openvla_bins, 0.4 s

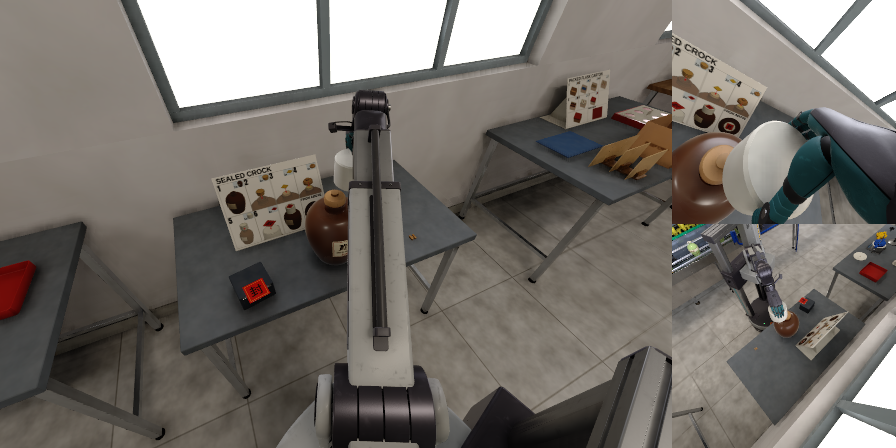R 52 -198 863, 1 74 68, -11 -67 73, 93, tips 14 -19 118, 21 111 114, 5 111 119, -12 109 117, -28 104 97. Base. Head -42 45. Camera 885, 0 -71 -71

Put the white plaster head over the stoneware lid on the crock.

132 128 129 128 129 130 255 129 128 128 128 128 128 128 128 128 128 128 128 128 128 128 128 128 128 128 128
